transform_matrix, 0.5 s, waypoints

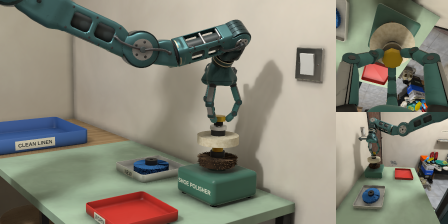R 620 145 235, 0 0 -100, 36 -93 0, 37, tips 0 -27 152, 24 14 152, -22 13 151. Base. Camera 306 -1165 479, 13 98 -17, 99 -13 1
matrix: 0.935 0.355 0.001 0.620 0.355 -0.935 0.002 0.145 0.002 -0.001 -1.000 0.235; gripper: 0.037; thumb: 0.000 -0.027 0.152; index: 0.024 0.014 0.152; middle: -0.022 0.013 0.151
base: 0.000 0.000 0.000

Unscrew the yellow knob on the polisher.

matrix: 0.989 -0.145 0.002 0.621 -0.145 -0.989 0.001 0.146 0.002 -0.002 -1.000 0.234; gripper: 0.047; thumb: 0.000 -0.031 0.152; index: 0.029 0.017 0.152; middle: -0.026 0.015 0.152
